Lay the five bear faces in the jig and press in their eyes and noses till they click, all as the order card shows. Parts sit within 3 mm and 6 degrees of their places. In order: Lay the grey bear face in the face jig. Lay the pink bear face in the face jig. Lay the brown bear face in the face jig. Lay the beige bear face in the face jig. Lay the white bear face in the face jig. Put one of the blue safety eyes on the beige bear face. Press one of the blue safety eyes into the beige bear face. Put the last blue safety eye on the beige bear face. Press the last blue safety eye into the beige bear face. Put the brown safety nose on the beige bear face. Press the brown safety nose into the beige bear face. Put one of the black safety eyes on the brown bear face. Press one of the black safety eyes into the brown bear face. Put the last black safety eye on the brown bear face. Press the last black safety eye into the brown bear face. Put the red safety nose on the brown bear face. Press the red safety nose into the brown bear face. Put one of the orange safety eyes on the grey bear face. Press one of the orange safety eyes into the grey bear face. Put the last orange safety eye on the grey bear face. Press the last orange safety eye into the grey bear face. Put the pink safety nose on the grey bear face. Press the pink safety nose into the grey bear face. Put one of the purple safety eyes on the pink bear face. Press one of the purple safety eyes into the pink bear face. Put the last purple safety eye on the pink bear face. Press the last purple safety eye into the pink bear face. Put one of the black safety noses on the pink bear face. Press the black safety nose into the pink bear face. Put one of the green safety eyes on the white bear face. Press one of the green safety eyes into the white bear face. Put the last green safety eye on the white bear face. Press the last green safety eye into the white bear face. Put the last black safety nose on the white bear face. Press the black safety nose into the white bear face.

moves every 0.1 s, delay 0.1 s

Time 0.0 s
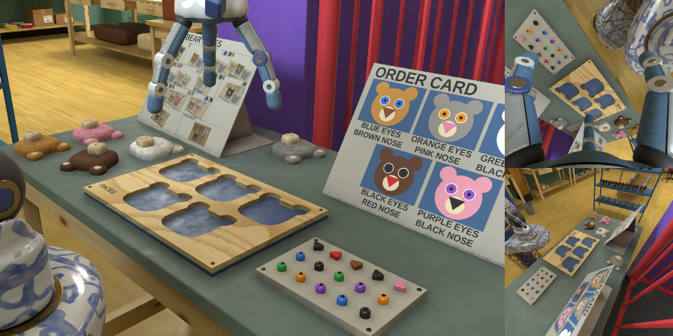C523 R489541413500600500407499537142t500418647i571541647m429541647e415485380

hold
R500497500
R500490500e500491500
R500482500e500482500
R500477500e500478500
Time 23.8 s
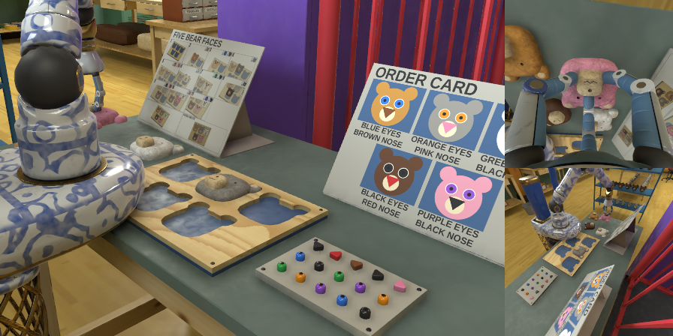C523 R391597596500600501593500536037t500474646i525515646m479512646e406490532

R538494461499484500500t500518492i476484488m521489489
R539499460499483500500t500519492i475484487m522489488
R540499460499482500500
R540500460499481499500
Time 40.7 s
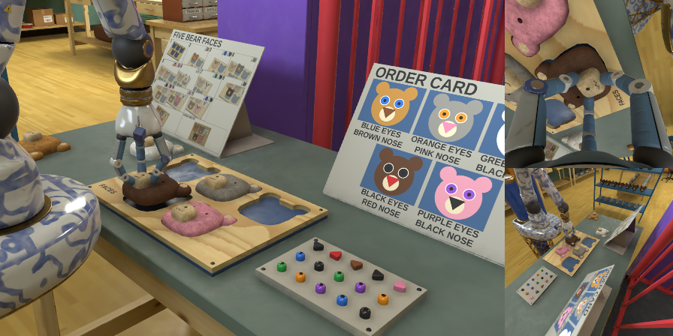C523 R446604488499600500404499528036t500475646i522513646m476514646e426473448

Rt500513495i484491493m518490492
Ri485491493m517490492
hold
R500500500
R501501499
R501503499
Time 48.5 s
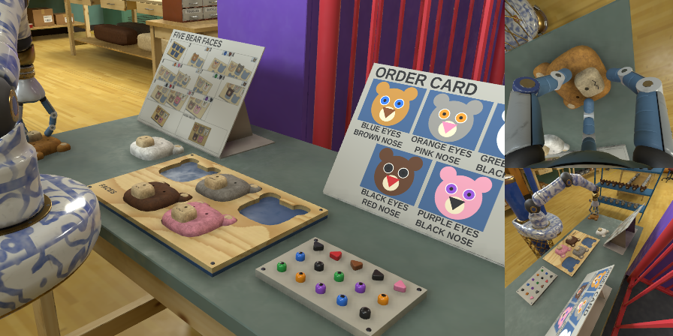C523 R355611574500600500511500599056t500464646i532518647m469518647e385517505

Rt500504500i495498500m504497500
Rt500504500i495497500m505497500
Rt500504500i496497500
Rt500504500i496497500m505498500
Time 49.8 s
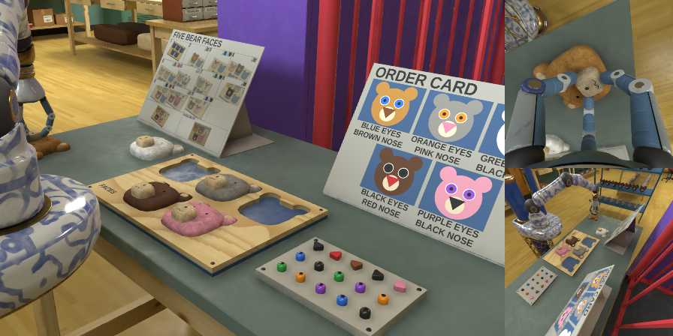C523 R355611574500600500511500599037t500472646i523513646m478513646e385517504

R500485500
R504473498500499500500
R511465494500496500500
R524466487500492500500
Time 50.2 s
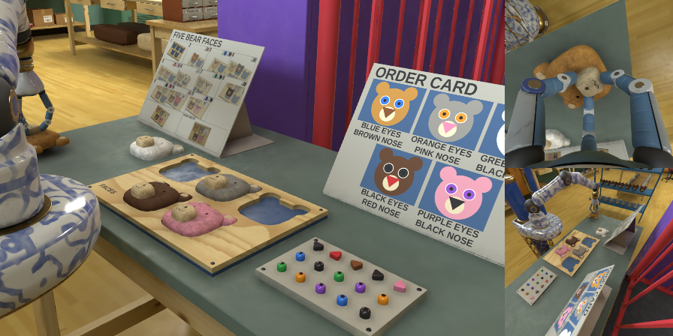C523 R356605574500600500510500599038t500472646i523513646m478513646e386514503

R538474481500489499500t500515494i481489491m519488491
R546485477499486499500t500517493i479488489m521487489
R548493475499484500500t500519492i477487488m523486487
R549498474499482500500
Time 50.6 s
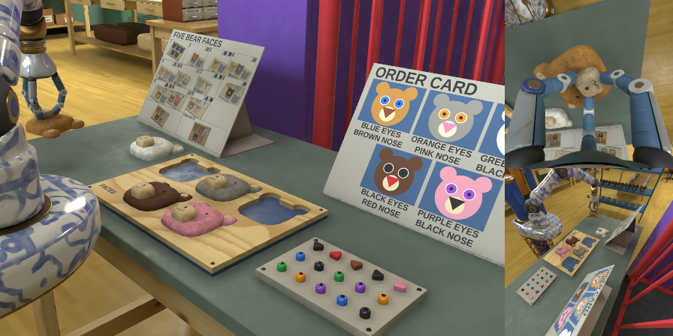C523 R370594567500600501494499600037t500472646i523513646m478513646e395499495

R550500474499481500500
R550500474499480499500
R550500474499479499500
R550500474499479499500
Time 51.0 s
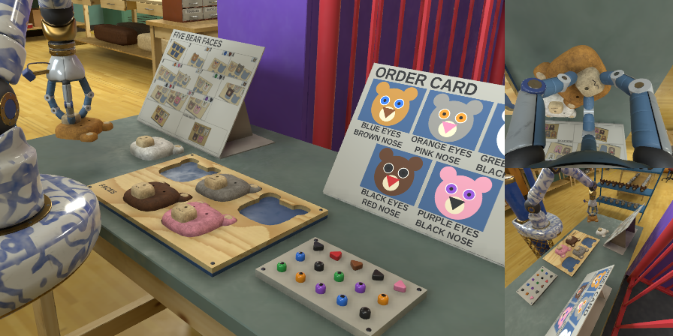C523 R394593555500600501463499593037t500473646i523513646m478513646e411488485

R549500475499479500500
R549499475499479500500
R550499474499478499500
R549500474499478499500
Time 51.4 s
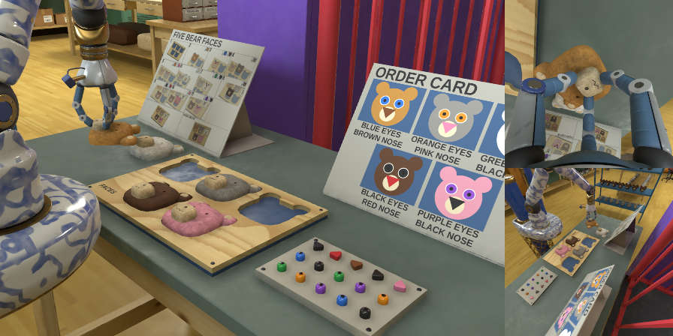C523 R413594546499600501439499579037t500473646i523513646m478513646e420485478

R550500474499479499500
R549500475499481500500
R549500474499481500500
R549501474499482499500
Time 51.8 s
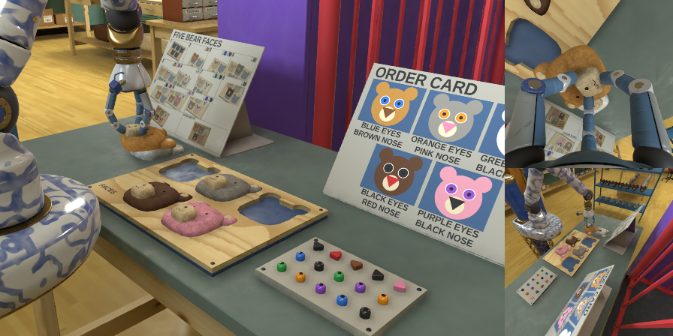C523 R437594534499600500416499554037t500473646i523513646m478513646e431482468

R548504475499484499500
R539514480500486500500
R528523486500488500500
R514523493500492499500
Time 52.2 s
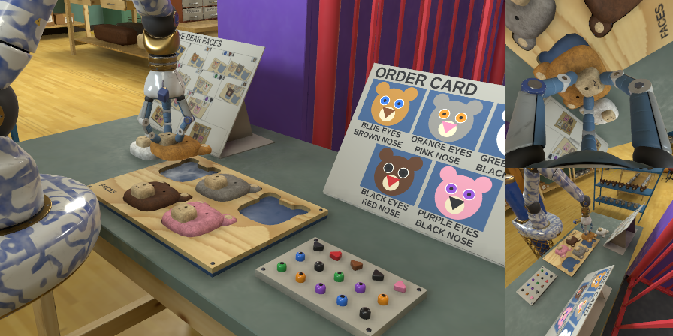C523 R454596525499600500406499535037t500473646i523513646m478513646e438483463

R504517498500496499500
hold
R500502500t500517493i481488491m520488490
Rt500513495i485490494m516490493
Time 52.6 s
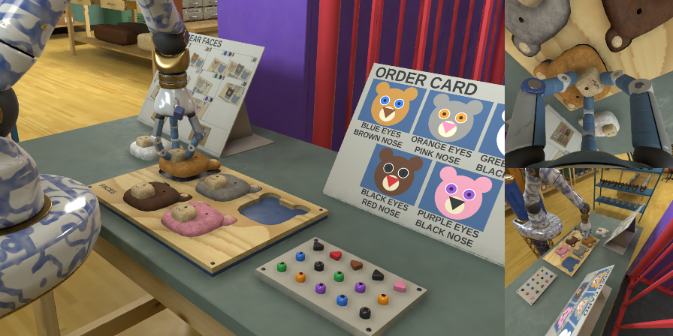C523 R458604524500600500404500527037t500473646i523513646m478513646e442486465

Ri485490493
R499500500
R499502500500501500500
R499503501
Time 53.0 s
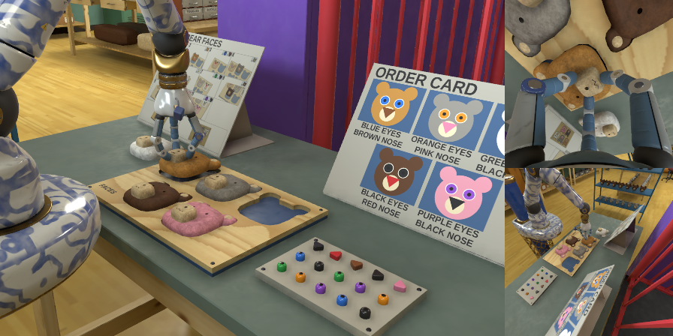C523 R458604524500600500404500527037t500472646i523513646m477513646e442486465

R499505501
R499505500
R500505500
R500505500
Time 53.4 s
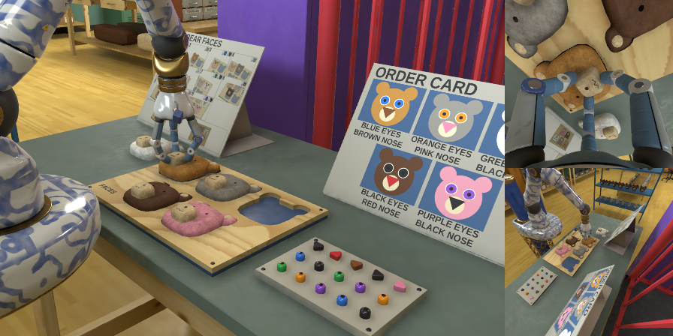C523 R458606524500600500404500528037t500472646i523513646m477513646e443487467

R500505500
R499505500
R500506500
R500505500
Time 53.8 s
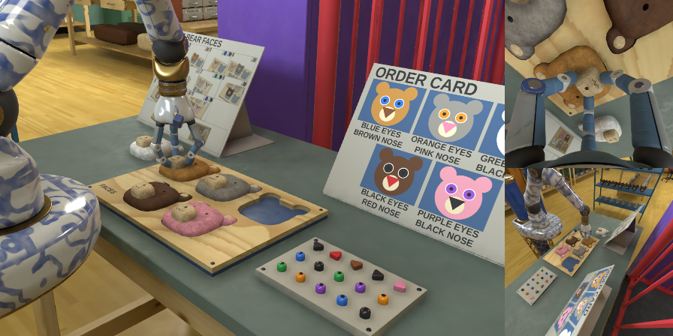C523 R458608524500600500404500528037t500472646i523513646m477513646e443488468

R500500500
Rt500516494i482489492m519488491
hold
hold
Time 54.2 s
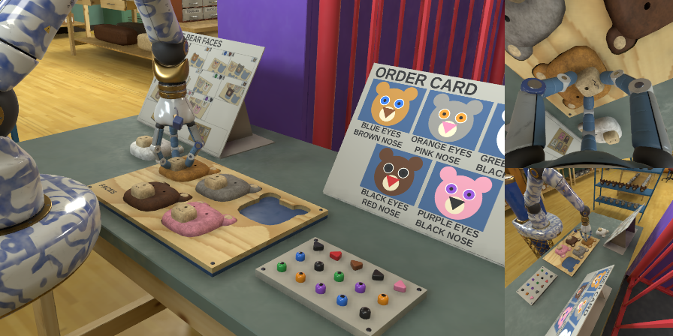C523 R458609524500600500404500528041t500471646i524513647m476513647e444489468

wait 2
Rt500515494i483489492m517489492
Rt500507498i492495497m509495497
Rt500499500i500500501m500500501
Ri501500500m499500500
R500500500t500499500i501501500m499501500
Rt500498499i501501499m498501499
Rt500497500i503502500m497502500
Rt500491500i509505500m491505500
Ri508505500
Rm494504500
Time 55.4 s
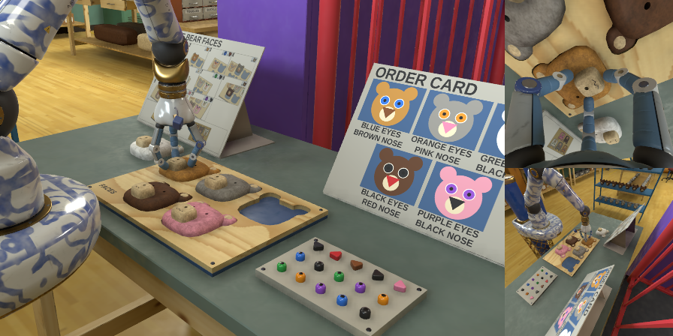C523 R458609524500600500404500528054t500464646i530517647m470517647e444489468

hold
hold
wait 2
R500498500
R500497500
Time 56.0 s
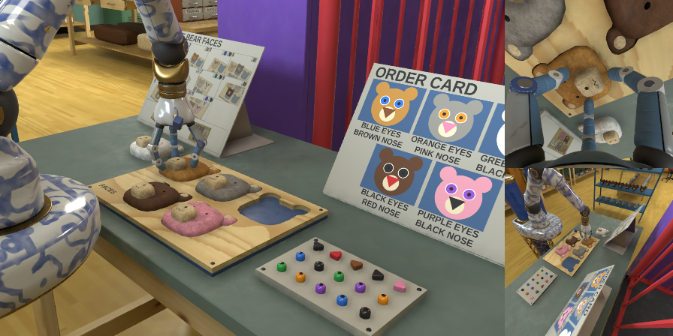C523 R458609524500600500404500528062t500461646i534519646m466519647e444488468

R500495500
R500490500500501500500
R500482500500503500500
R494476510500510500500
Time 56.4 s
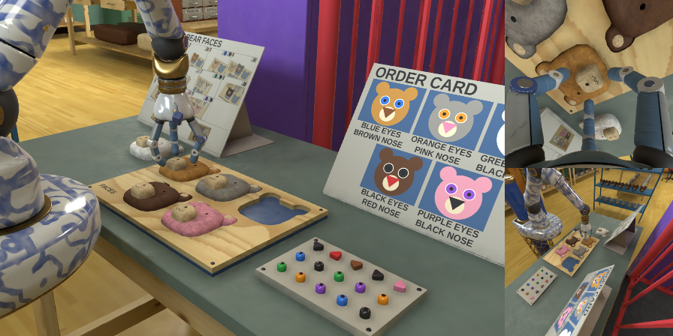C523 R458604524500600500405500530062t500461646i534519646m466519647e442486466

R486473524500519500500
R477478540500527500500
R470487551500532501500
R467495557500534501500
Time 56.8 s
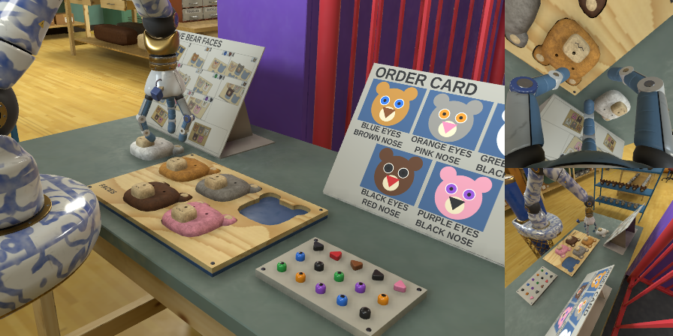C523 R448595539500600500422500562062t500461646i534519646m466520647e435487473

R467499558500535500500
R469500552501534500500
R474501545501532500500
R480500534501526500500
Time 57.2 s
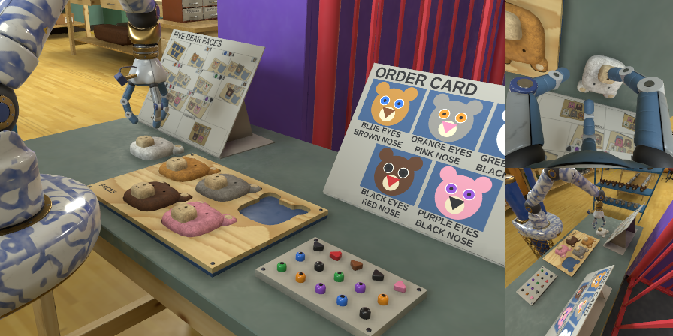C523 R436595559499600499456500590062t500461646i534519646m466520647e429494486

R488500521501518499500
R494500510501510499500
R498500503501504500500
R500500501
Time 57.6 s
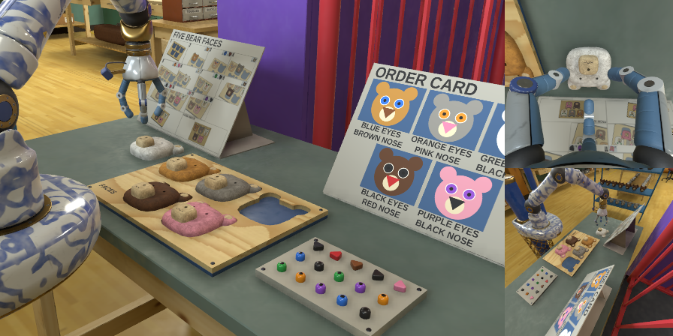C523 R431595567500600499479501598062t500461646i534519646m466520647e424500493

hold
Rm501499500
R500502499t500501500i498499500m502498500
R500506499t500506499i492496498m508495498
R500513498500499500500t500501500i498499500m503499499
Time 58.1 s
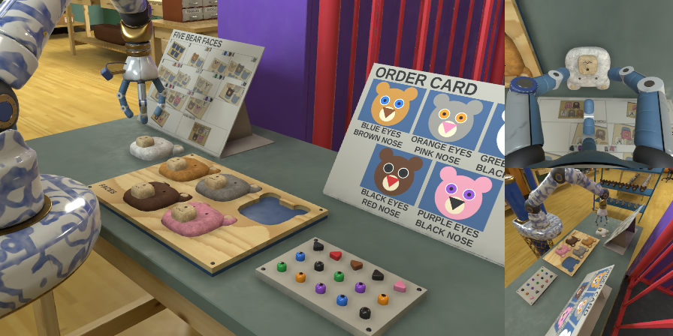C523 R431596567500600500479500598060t500461646i533519646m468518647e424500493

R500521498t500506499i493496498m507496498
R500526498500499500500t500499501i503501501m497502501
R500527499m496502501
R500522499
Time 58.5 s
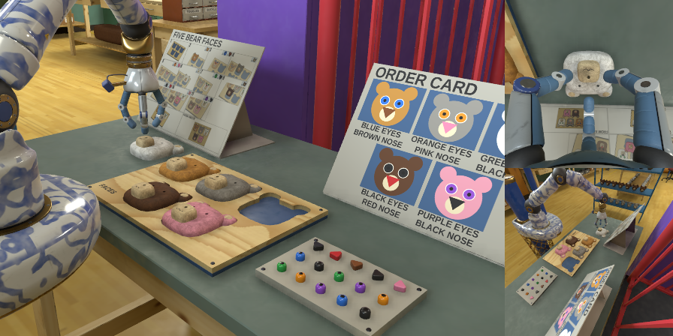C523 R431604566500600499478500597049t500466646i528516645m473516645e424503495

R500515499
R500508500
R500503500i500501500
hold
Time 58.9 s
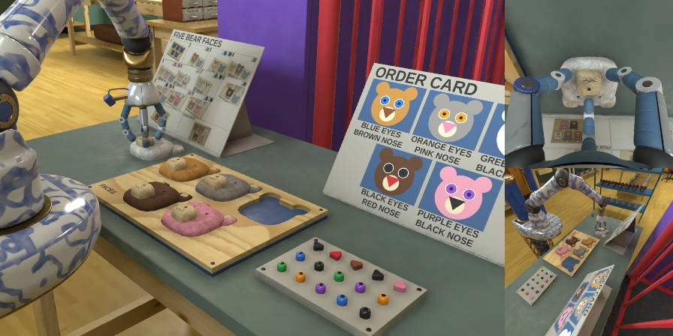C523 R431611566500600500477500597057t500463647i532518646m468518646e425506497

hold
Rt500501500
Rt500505500i496497500m504498500
hold
Rt500505500m504498500
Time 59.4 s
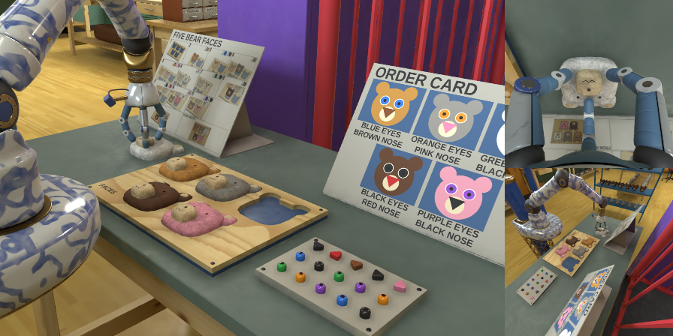C523 R431611566500600500477500597055t500465647i531518646m469518646e425506497

Rt500505500i496498500m504498500
Rt500505500i496498500m504498500
Rt500503500i496498500m504498500
Rt500500499i501500500m504498500
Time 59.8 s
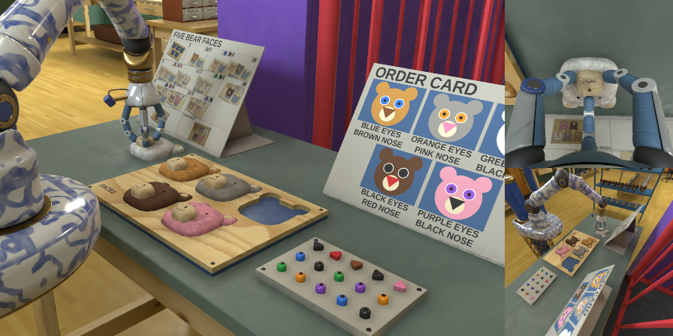C523 R431611566500600500477500597044t500471647i526516647m474515646e425506497

Rm504498501
Rm504498501
Rm504497500
Rt500503499i495497498m505497497
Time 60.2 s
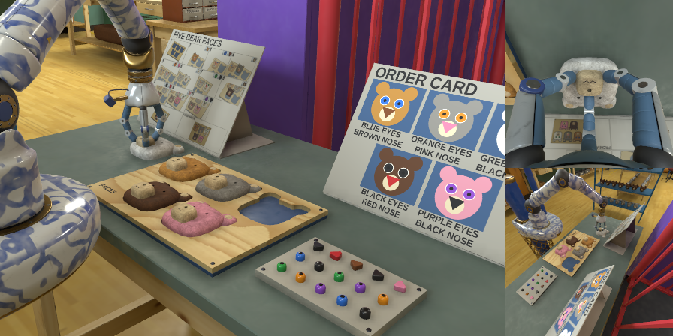C523 R431611566500600500477500597042t500470646i527516647m478513647e425506497

Rt500511497i485491495m514492493
Rt500518493i477487489m521488487
Rt500519492i476486488m523487487
hold
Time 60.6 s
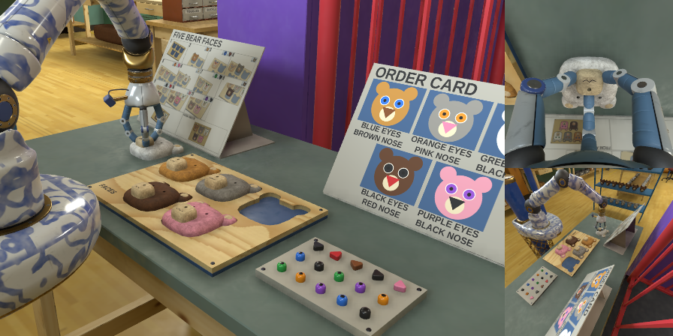C523 R431611566500600500477500597036t500473646i525515646m481511645e425506497

R500499500m521488488
R500495500
R500489500
R502478497
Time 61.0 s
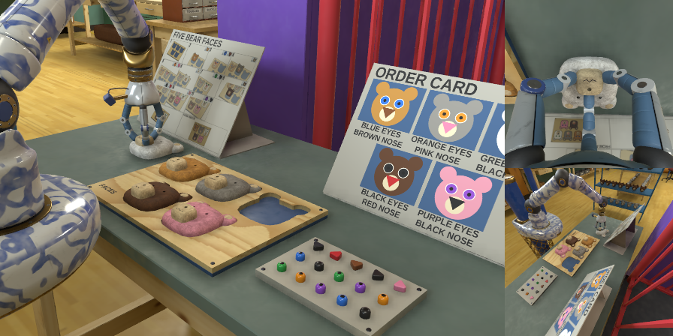C523 R431610566500600500477500597036t500473646i525515646m482511645e425506497

R505465493
R513464482
R523471469
R532482460
